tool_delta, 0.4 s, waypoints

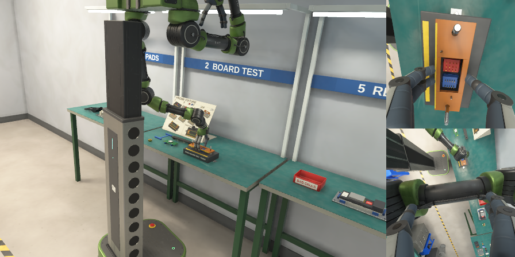R 95 -48 1478, 0 100 0, 79 0 62, 126, tips 0 -75 146, 12 74 147, -12 74 147. L 100 707 1726, -1 100 0, 64 1 77, 52, tips 0 35 145, 12 -35 147, -12 -35 146. Base. Camera 1572, 2 32 95, 100 -6 0

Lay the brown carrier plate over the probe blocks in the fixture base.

R500500500 L500500501500500500508t500504500i500495500m500495500 B500500500
